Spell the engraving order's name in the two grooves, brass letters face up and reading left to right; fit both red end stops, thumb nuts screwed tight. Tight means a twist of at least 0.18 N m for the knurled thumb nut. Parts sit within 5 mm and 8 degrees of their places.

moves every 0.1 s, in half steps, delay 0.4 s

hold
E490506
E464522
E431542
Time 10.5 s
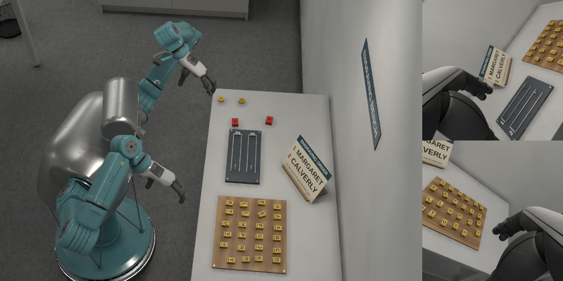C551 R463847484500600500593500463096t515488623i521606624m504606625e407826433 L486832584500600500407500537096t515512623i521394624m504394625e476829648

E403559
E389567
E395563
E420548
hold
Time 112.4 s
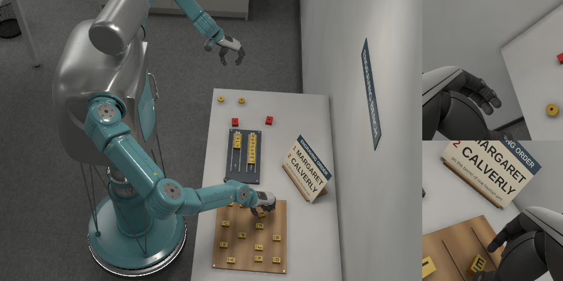C551 R544902501504600501596496529020t515522624i515571626m506543574e466820459 L520869657500600499401500484036t515478624i524428625m506428625e447801706

R500510500t500504500i500494500
Rt500504500i500494500
R500502500t500503500i500496499
Rt501508498i502492497m500500497
Rt501513496i502487495
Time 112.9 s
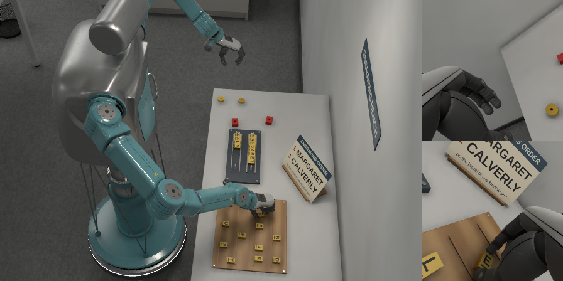C551 R544906501504600502595496530013t515527624i515566626m507543574e466822460 L520869657500600499401500484036t515478624i524428625m506428625e447801706

Rm500500497
R500498500t501514496i501487496m500500497
R499482504m500500497
R496464516m500500497
R487462548500504500500
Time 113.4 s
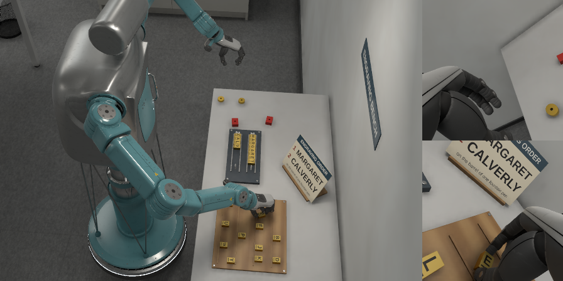C551 R544906501504600501595496530011t515527624i515563625m507543572e466822460 L520869657500600499401500484036t515478624i524428625m506428625e447801706

R478470580500508500500m500500497
R473482598500514500500e516522525
R472490602500518500500m500500497e524528537
R471494605500518500500e526534546
R471494605500520500500m500501498e529536556
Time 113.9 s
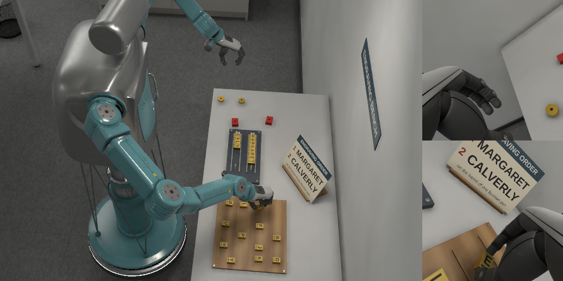C551 R541899511503600501596496528011t515528624i515563625m507544567e466822460 L520869657500600500401500484036t515478624i524428625m506428625e447801706

R471494605500520500500e532534565
R469494605500520500500e533534576
R471498605500520500500e530534585
R470502603500518500500e526534592
R472504600498516501500e521530596
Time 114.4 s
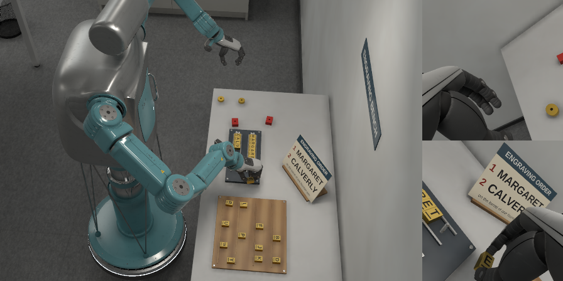C551 R534897539504600501599496510011t515528624i515563625m507544564e473831473 L520869657500600500401500484036t515478624i524428625m506428625e447801706

R473510596500516500500e514528594
R479512575500510500500
R484514551500504500500
R493510525
R498504509
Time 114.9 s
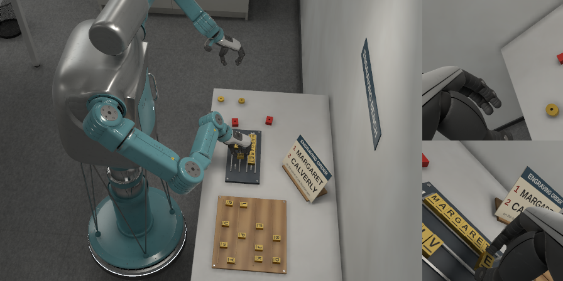C551 R527898564503600500600497495011t515528624i515563625m507545564e479838492 L520869657500600500401500484036t515478624i524428625m506428625e447801706

hold
hold
R502510499
R502518501500502500500
R501522504
R502518506
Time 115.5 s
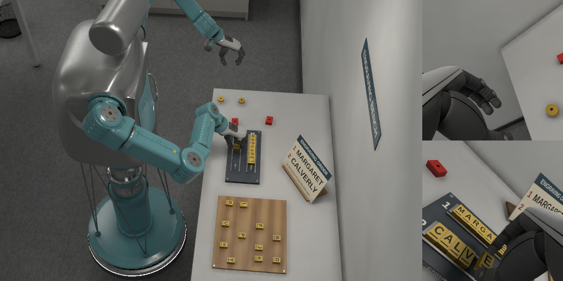C551 R524900573504600500600496491011t515528624i515563625m507545564e480842505 L520869657500600500401500484036t515478624i524428625m506428625e447801706

R502514506
R501510504
R501506502
R500502500
hold
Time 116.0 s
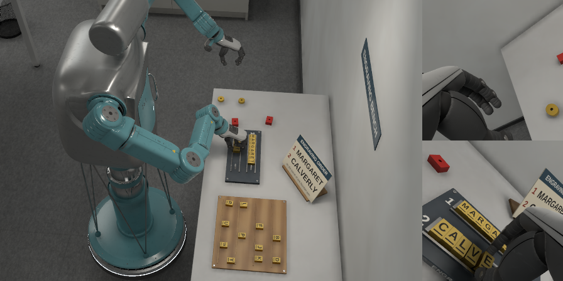C551 R525905574503600500599497490011t515528624i515563625m507545564e478843507 L520869657500600500401500484036t515478624i524428625m506428625e447801706

hold
Rt501507499i501494499
R500500500t500499500i500499500
Ri500501500
R499496498t500498500i500501500
R498478492t500498500i500502500
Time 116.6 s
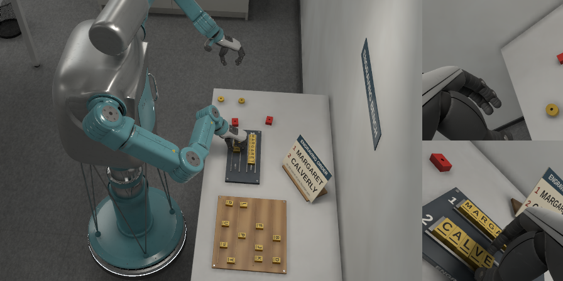C551 R525906574503600500599497490012t515528624i515564625m507545564e478844507 L520869657500600499401500484036t515478624i524428625m506428625e447801706

R498458480t500498500i500502500e511480474
R493460450t500497500i500505500m500500502e506478444
R490474417500502500500m500497504e492482417
R486486398500504500500m500500506e480486406
R485494394500506500500i500502500m499500506e472486406
R485500394498506501500m499501506e467486410
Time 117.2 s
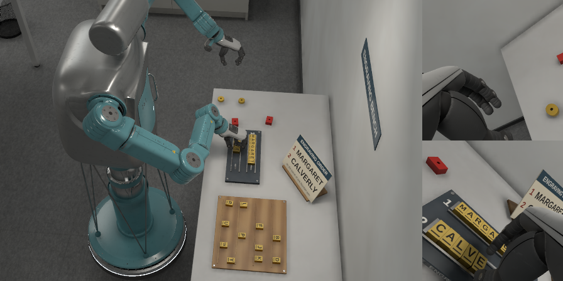C551 R524901572504600500599496490016t515525624i515566626m507545564e479842504 L520869657500600499401500484036t515478624i524428625m506428625e447801706

R485504396498508501500m500499504e459484414
R485506396500508500500m500500502e454480418
R485508394500506500500m500500501e451476421
R485510396501506502500e449476428
R486512404501506502500e448476438
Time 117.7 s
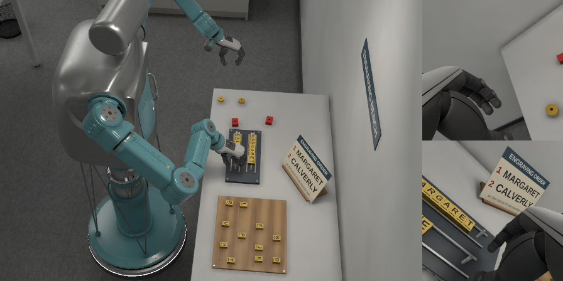C551 R520897544504600499599496486020t514523624i515572626m506543572e471837476 L520869657500600499401500484036t515478624i524428625m506428625e447801706

R489518428e460484458
R492522454498502501500
R499514477
R502504493
hold
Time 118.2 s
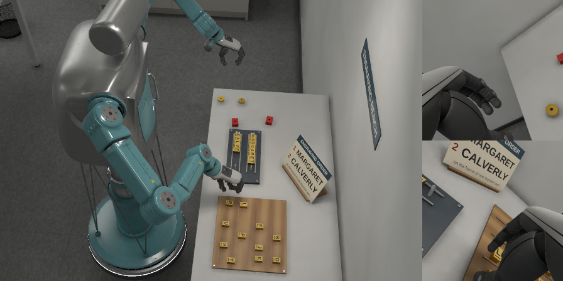C551 R517899519504600500598496480020t514522624i515572626m506543574e460832460 L520868657500600499401500484036t515478624i524428625m506428625e447801706

hold
hold
R499510502500502500500
R499520504t501502500i500496500
R499520502t501505500i500494500
R500514500i500494500
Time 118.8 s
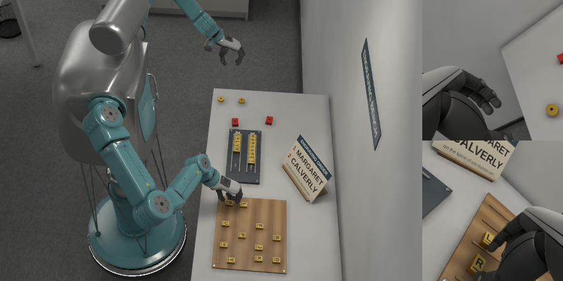C551 R516902513503600499598496480020t514522624i515572626m506543574e457831457 L520869657500600499401500484036t515478624i524428625m506428625e447801706

R500508500t500504500i500494500
R500506500t500503500i500494500
Rt500499500i500497499
Rt500505499i501494498m500500499
Rt501510497i502489496m500500497
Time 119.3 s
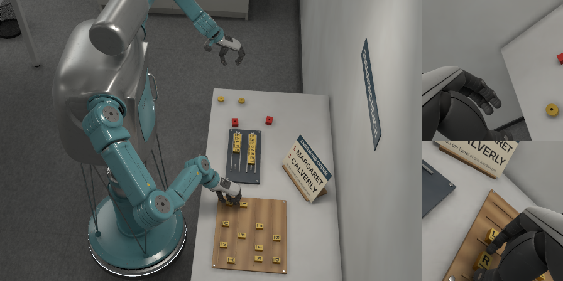C551 R516906513503600499598496479013t515527624i515567626m506543574e457833458 L520869657500600500401500484036t515478624i524428625m506428625e447801706

Rt501513496i502488496
R500498500t501513497m500500497
R501482504i501488497m500500497
R502464512m500500497
R506462540500498500500m500500497
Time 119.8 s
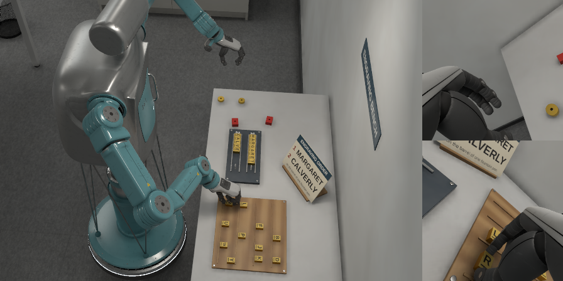C551 R516907513503600499598496479012t515527624i516564625m506543573e457833458 L520869657500600499401500484036t515478624i524428625m506428625e447801706

R511468570500496500500e541506538
R514478590500494500500m500500497e552514555
R514488596500494500500e551518566
R513492598500494500500m500500497e547520572
R513492598500492500500e543518575
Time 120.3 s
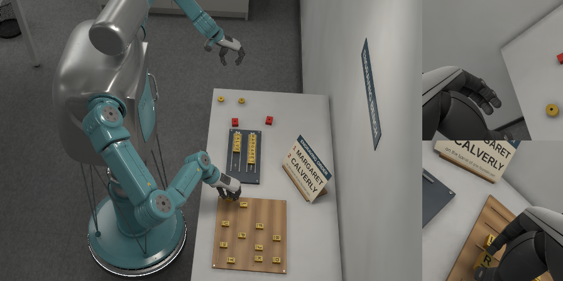C551 R516900519503600499598497480011t515528624i515564625m506543567e461833462 L520868657500600500401500484036t515478624i524428625m506428625e447801706

R515496598500492500500e540518578
R515498598500492500500m500501499e535514581
R514500596501494498500e529512581
R512504588501494498500e523510577
R509512566
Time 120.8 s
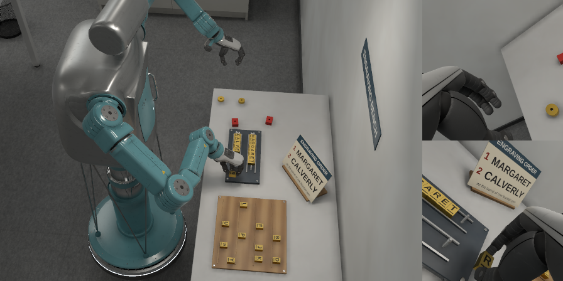C551 R520897542503600499599497485011t515528624i515564625m506544564e472837477 L520869657500600500401500484036t515478624i524428625m506428625e447801706

R507516544500498500500
R502512520
R500504506
hold
hold
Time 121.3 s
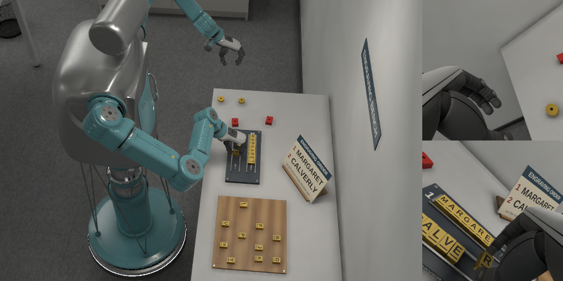C551 R523898566504600500599496490011t515528624i515564625m507544563e479840497 L520869657500600500401500484036t515478624i524428625m506428625e447801706

R500510500
R502520499500498500500
R501522504
R502518506
R500514506
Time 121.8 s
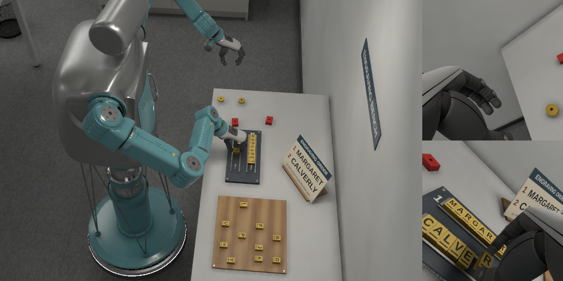C551 R524900569504600500599496491011t515528624i515564625m507544563e479841500 L520869657500600499401500484036t515478624i524428625m506428625e447801706

R501510504
R500506500
hold
hold
hold
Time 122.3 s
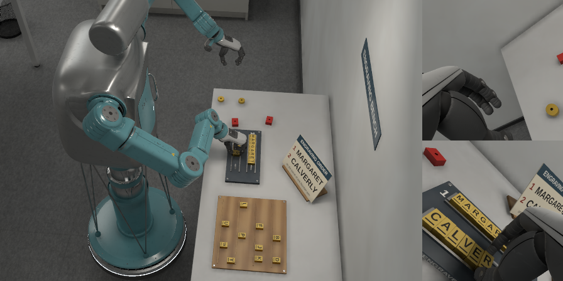C551 R524905570504600500600496492011t515528624i515564625m507544563e478843502 L520869657500600500401500484036t515478624i524428625m506428625e447801706

R500500500t500506498i501494498
Rt500499500i500499500
Ri500501500
R500496500t500499500i500502500
R501476496t500498500i500502500
R502458485t500497500i500502500e510478478
R505460453t500496500i500506500m500500503e506474450
R505474421t500498500i500505500m500500506e494476425
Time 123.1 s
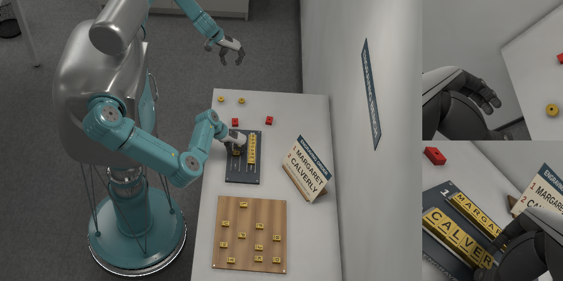C551 R524905570504600500600496492014t515526624i515566626m506544563e478843502 L520869657500600499401500484036t515478624i524428625m506428625e447801706

R509486403t500499500m500500507e482480413
R509496399m500500506e474480414
R507502398m500500502e468478416
R507504398m500500502e466476421
R509506397m500500502e463476426
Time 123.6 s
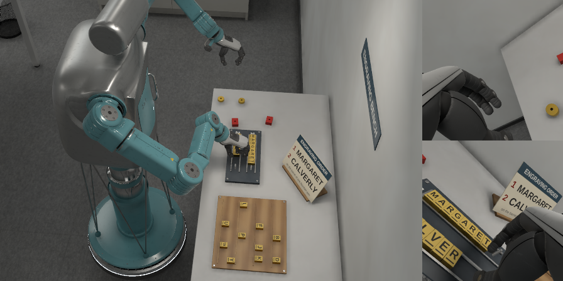C551 R525897555504600500600496492020t515523624i515572626m507544568e477838487 L520869657500600499401500484036t515478624i524428625m506428625e447801706

R509508399e459476433
R508510402m500500502e459476439
R508512408
R506516429
R504520457
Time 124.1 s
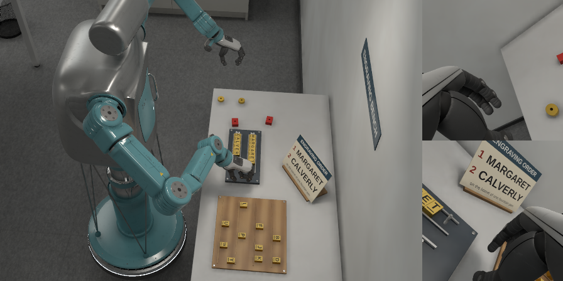C551 R527898527504600500600496492021t515523624i515572626m507544572e467832466 L520869657500600499401500484036t515478624i524428625m506428625e447801706

R501514481
R500506494
hold
hold
R501510502
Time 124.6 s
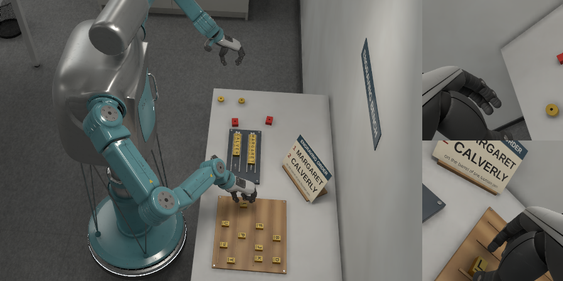C551 R529902511504600500600496492021t515523624i515572626m507544574e461829458 L520869657500600499401500484036t515478624i524428625m506428625e447801706

R499518502t500502500i500496499
R498518501t500504500i500494499
R500514500t500504500i500494500
Rt500504500
R500504500t500503500i500496500
Rt500501500i500494500
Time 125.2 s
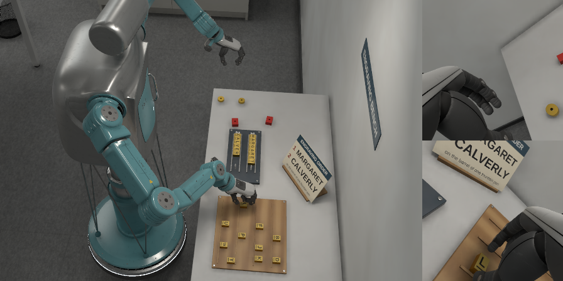C551 R529905511504600500600496492019t515523624i515570625m507544574e460830459 L520869657500600499401500484036t515478624i524428625m506428625e447801706

R500502500t500502499i500496499
Rt500507498i501492497m500500498
Rt501513497i502488496m500500497
R500498500m500500497
R500478506t501513497m500500497
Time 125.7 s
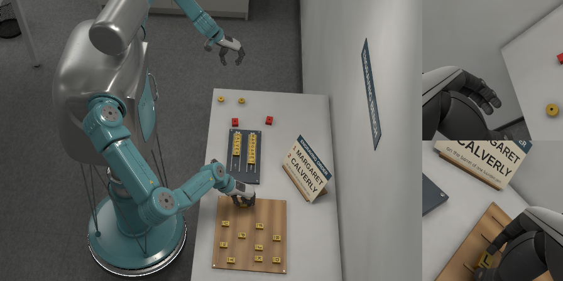C551 R529906511504600500600496492013t515527624i515565626m507544574e460831460 L520869657500600499401500484036t515478624i524428625m506428625e447801706

R499460517m500500497
R495458552t501512497m500500497e524492516
R493468588e541506540
R491480607m500500497e547520559
R490488612e547526572
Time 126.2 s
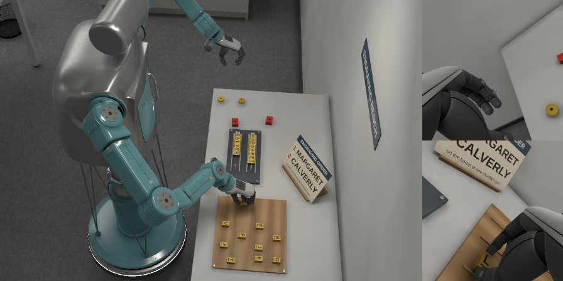C551 R529904512504600500600496492011t515528624i515564625m507544570e461831459 L520869657500600500401500484036t515478624i524428625m506428625e447801706

R488492612e545528578
R488494612m500500497e541526586
R488496612e535524590
R490500605e527522590
R492514578e515520571
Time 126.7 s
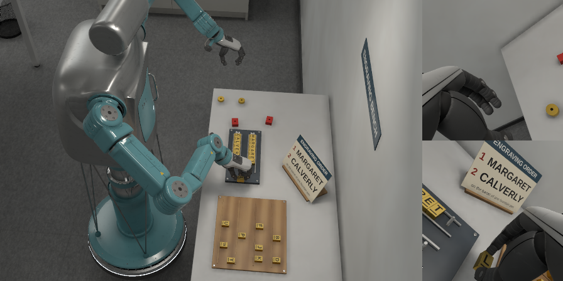C551 R526897537504600500600496492011t515528624i515564625m507544566e470833471 L520868657500600500401500484036t515478624i524428625m506428625e447801706

R495522547e506516546
R496516522
hold
R500500500502502499500
hold
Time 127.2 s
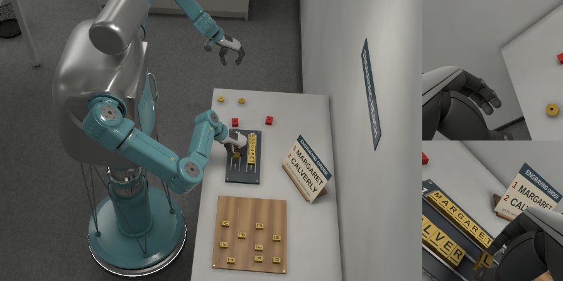C551 R523899563504600499600496491011t515528624i515564625m507544563e478840495 L520869657500600500401500484036t515478624i524428625m506428625e447801706

R499500498500500500500
R500502500
R500508500
R500516500
R501520502
R502518506
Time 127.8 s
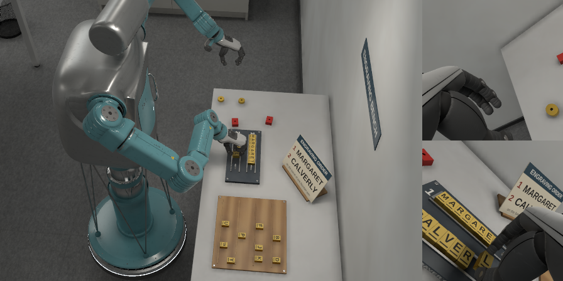C551 R523900564504600500600496491011t515528624i515564625m507544563e478841496 L520869657500600499401500484036t515478624i524428625m506428625e447801706

R502514506
R501510504
R501506502
hold
hold
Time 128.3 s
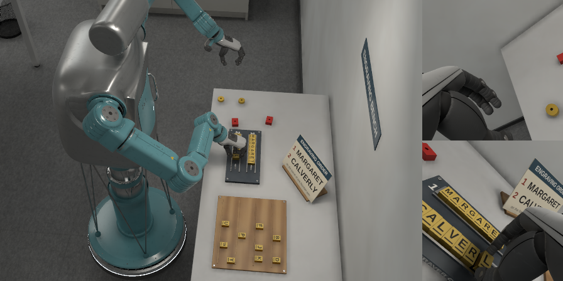C551 R523904565504600500600496491011t515528624i515564625m507544563e477842497 L520869657500600500401500484036t515478624i524428625m506428625e447801706

hold
Rt501506499i501494499
Rt500499500i500499500
R500498500i500501500
R499494498t500498500i500501500
R499474496t500498500i500502500
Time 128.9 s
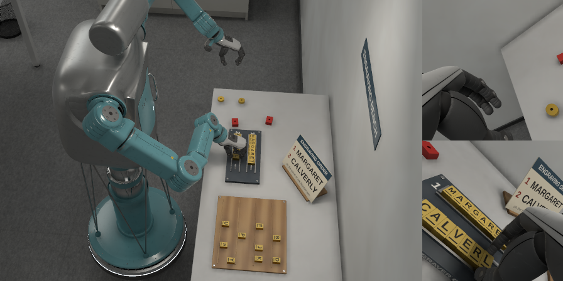C551 R524905565504600500600496491012t515528624i515564625m507544563e477843498 L520869657500600499401500484036t515478624i524428625m506428625e447801706

R498454488t500498500i500503500
R498460452t500497500i500505500m500499503e501474449
R495478416m500500506e488472418
R494492395m499499508e473476404
R491500392i500501500m499500506e463478405
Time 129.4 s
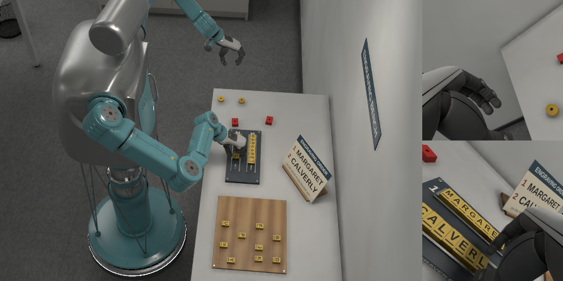C551 R523901565504600500600496491015t515525624i515566625m507544563e477842497 L520869657500600499401500484036t515478624i524428625m506428625e447801706

R490504392m500500502e456476409
R492504392m500500502e449472415
R492504392m500500502e447468420
R492502392
R492504392m500501502
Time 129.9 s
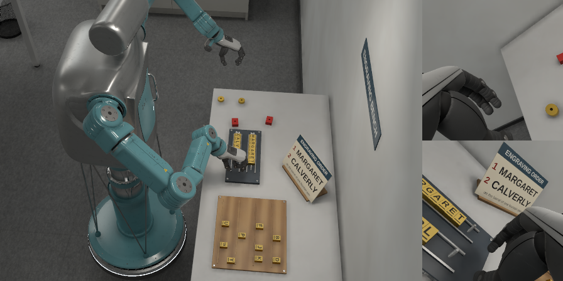C551 R522897541504600500600496491020t515523624i515571626m506543571e473836477 L520869657500600499401500484036t515478624i524428625m506428625e447801706

R492504392
R492504392
R494502391e444458454
R494502391
R492502392501500502500
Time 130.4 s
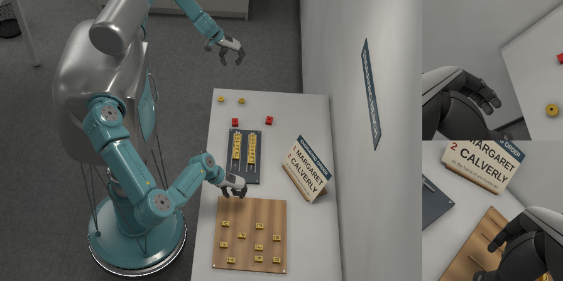C551 R520898509504600500600496491020t515523624i515571626m506544574e454826453 L520869657500600499401500484036t515478624i524428625m506428625e447801706

R492504392
R492504392
R493504393
R493506400
R494514425
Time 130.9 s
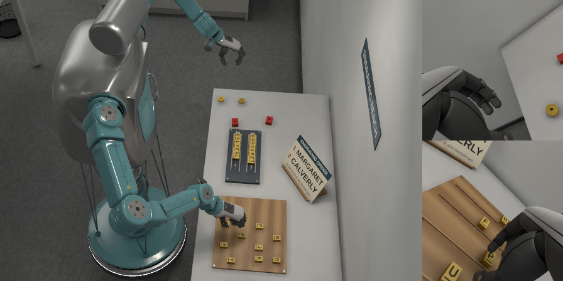C551 R518899479503600500600497491020t515523624i515571626m506544574e440816443 L520869657500600499401500484036t515478624i524428625m506428625e447801706

R496518451
R499514477
hold
R500500500
hold
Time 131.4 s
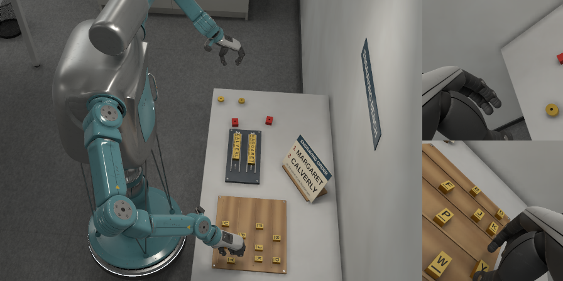C551 R516902457503600500600497491020t515523624i515571626m506544574e434812440 L520869657500600499401500484036t515478624i524428625m506428625e447801706

R500502500
R499510502
R499518504t500502500i500497500
R499518502t500504500i500494500
R501514502t500504500
R500510500t500504500i500494500
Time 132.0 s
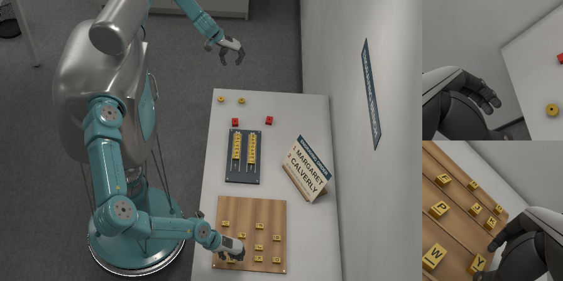C551 R516903456503600500600497491020t515523624i515571626m506544574e434813440 L520869657500600499401500484036t515478624i524428625m506428625e447801706

Rt500504500i500494500
Rt500499500i500498499
Rt501504499i501494498m500500499
Rt501510498i502490497m500500497
Rt501514497i502488497
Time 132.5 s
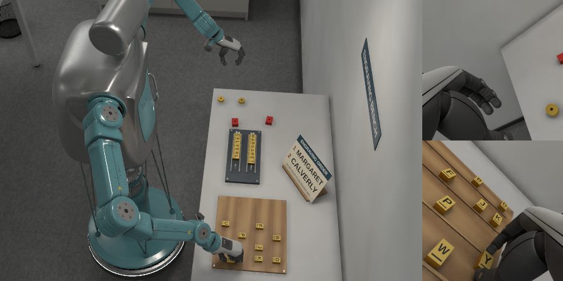C551 R516906456503600500600497491013t515527624i515565626m506544574e435815441 L520869657500600499401500484036t515478624i524428625m506428625e447801706

R501498502m500500497
R500480508t501513496i501487496m500500497
R502462520m500500497e496480495
R504462553m500500497e506486498
R506474588t501513497i502487496m500500497
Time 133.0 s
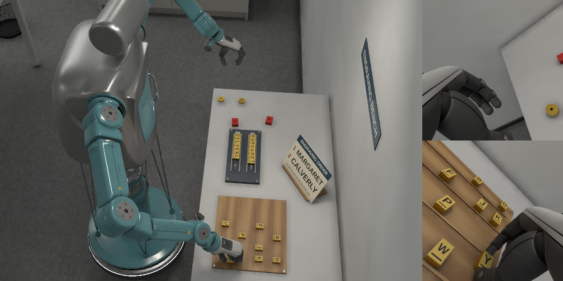C551 R516906456503600500600497491011t515528624i516564625m506544571e435815441 L520869657500600499401500484036t515478624i524428625m506428625e447801706

R508486608
R509494614m500500497
R507496615
R507496615m500500497
R507496615e562536540
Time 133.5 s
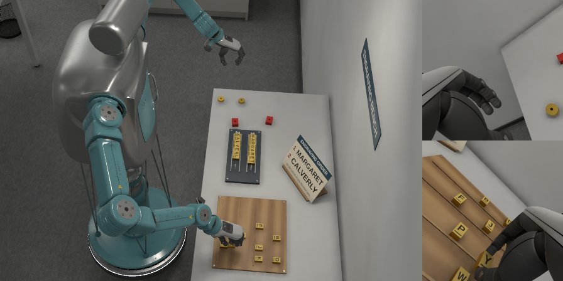C551 R517899470503600500600497491011t515528624i515563625m507544567e436813441 L520869657500600500401500484036t515478624i524428625m506428625e447801706

R509498614e566534545
R509496614e566538553
R507498613e562540561
R507496613e563538569
R507496613e561536578
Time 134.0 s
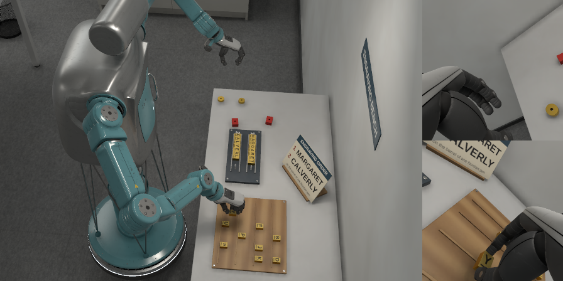C551 R519898501503600500600497491011t515528624i515563625m507544563e449822448 L520868657500600500401500484036t515478624i524428625m506428625e447801706

R507498615499500498500e557534585
R507498615e552530591
R506498611e547526594
R506500605e538524591
R505510580e522520575
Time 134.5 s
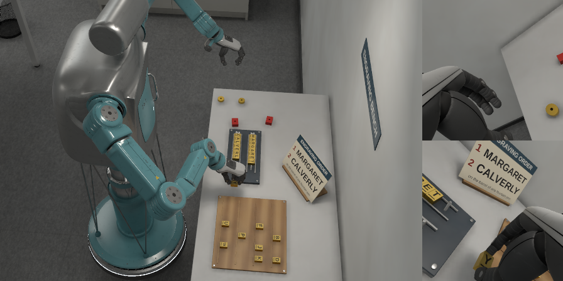C551 R521897535504600500600496491011t515528624i515563625m507544563e469834470 L520868657500600500401500484036t515478624i524428625m506428625e447801706

R504520549e509516550
R503516522
hold
hold
hold
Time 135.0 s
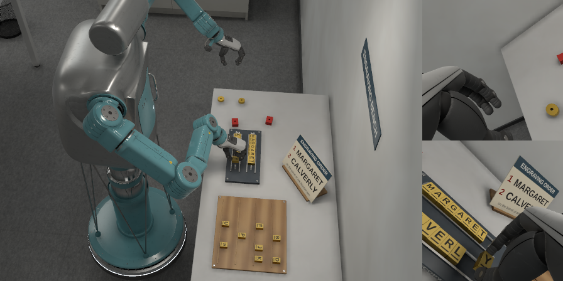C551 R523899558504600499600496491011t515528624i515563625m507544563e477840491 L520869657500600499401500484036t515478624i524428625m506428625e447801706

R500508500
R502518501
R501520504
R500518506
R502514506
R501510504
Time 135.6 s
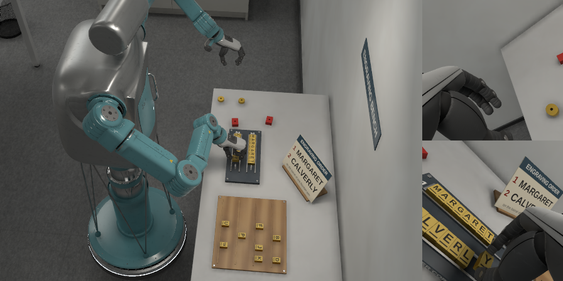C551 R523901559504600500600496491011t515528624i515563625m507544563e477841492 L520869657500600499401500484036t515478624i524428625m506428625e447801706

R501506502
hold
hold
Rt500510497i501490497m500501500 L502514479
Rt500503499i500497499m500501500 L505530455
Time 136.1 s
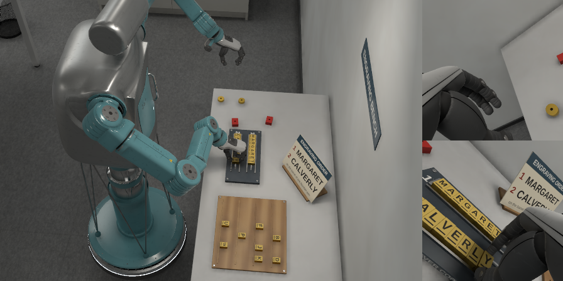C551 R523905561504600500600496491011t515528624i515563625m507544563e476843494 L520869657500600499401500484036t515478624i524428625m506428625e447801706

R500498500t500499500i500501500m500499500 L507544433e572518474
R499494498t500499500i500501500m500499500 L507552420502504499500
R499476496t500498500i500502500 L509556412502508499500
R499456490t500498500i500502500e510478484 L508558410500508500500
R493446462t500496500i500506500m500500502e504470457 L508558410499510498500
